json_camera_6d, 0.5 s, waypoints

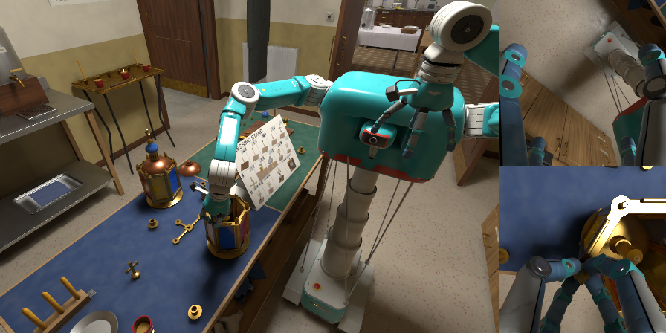R -116 175 837, -19 73 65, 92 -9 38, 10, tips 0 -12 122, 11 0 122, 0 11 122, -12 0 122. L 349 -64 558, 1 80 60, -86 -30 41, 126, tips 0 73 123, 73 0 123, 0 -73 123, -73 0 123. Base. Camera 1645, -1 -80 -60
{"right": {"position": [-0.116, 0.175, 0.837], "rotation": [-0.334, -0.676, 0.656, 0.922, -0.091, 0.376], "gripper": 0.010, "thumb": [0.000, -0.012, 0.122], "index": [0.011, 0.000, 0.122], "middle": [0.000, 0.011, 0.122], "ring": [-0.012, 0.000, 0.122]}, "left": {"position": [0.349, -0.064, 0.558], "rotation": [-0.509, 0.520, -0.686, -0.861, -0.302, 0.409], "gripper": 0.126, "thumb": [0.000, 0.073, 0.123], "index": [0.073, 0.000, 0.123], "middle": [0.000, -0.073, 0.123], "ring": [-0.073, 0.000, 0.123]}, "base": [0.000, 0.000, 0.000]}

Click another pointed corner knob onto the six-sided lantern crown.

{"right": {"position": [-0.116, 0.179, 0.841], "rotation": [-0.335, -0.676, 0.656, 0.922, -0.093, 0.375], "gripper": 0.000, "thumb": [0.000, 0.004, 0.112], "index": [-0.013, 0.000, 0.106], "middle": [0.000, -0.012, 0.107], "ring": [0.011, 0.000, 0.107]}, "left": {"position": [0.348, -0.063, 0.558], "rotation": [-0.508, 0.520, -0.687, -0.861, -0.300, 0.410], "gripper": 0.126, "thumb": [0.000, 0.073, 0.123], "index": [0.073, 0.000, 0.123], "middle": [0.000, -0.073, 0.123], "ring": [-0.073, 0.000, 0.123]}, "base": [0.000, 0.000, 0.000]}
